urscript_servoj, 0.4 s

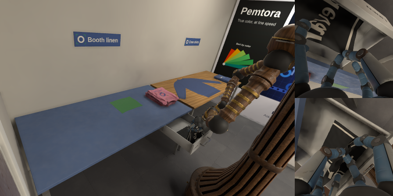R joints 37 57 -145 107 10 -68 -50, 434 -105 835, 38 -1 -92, -89 27 -37, 0, tips 0 -8 177, 50 0 179, -3 11 177, -115 0 177. L joints 74 38 -143 107 0 -70 59, 436 110 835, 38 0 -93, -89 28 -36, 0, tips 0 8 177, 116 0 177, 3 -11 177, -50 0 179. Torso joints 625. Base. Camera 3 1290 1703, 60 -65 -47, -68 -72 14
servoj([0.6474, 1.0033, -2.5312, 1.8689, 0.1813, -1.1817, -0.8698]) # right
rq_move(255) # right
set_thumb([0.000, -0.008, 0.177]) # right
set_index([0.050, 0.000, 0.179]) # right
set_middle([-0.003, 0.011, 0.177]) # right
set_ring([-0.115, 0.000, 0.177]) # right
servoj([1.2986, 0.6552, -2.4895, 1.8714, 0.0004, -1.2205, 1.0371]) # left
rq_move(255) # left
set_thumb([0.000, 0.008, 0.177]) # left
set_index([0.116, 0.000, 0.177]) # left
set_middle([0.003, -0.011, 0.177]) # left
set_ring([-0.050, 0.000, 0.179]) # left
set_torso([0.625])
set_base([0.000, 0.000, 0.0000])

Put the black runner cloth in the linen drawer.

servoj([0.6409, 0.9848, -2.5231, 1.8166, 0.1618, -1.1632, -0.8704]) # right
set_thumb([0.000, 0.003, 0.170]) # right
set_middle([0.000, -0.003, 0.169]) # right
set_ring([-0.115, 0.000, 0.178]) # right
servoj([1.2848, 0.6406, -2.4746, 1.8173, -0.0236, -1.1716, 1.0363]) # left
set_thumb([0.000, -0.003, 0.170]) # left
set_middle([0.000, 0.003, 0.169]) # left
set_base([0.000, 0.000, 0.0001])
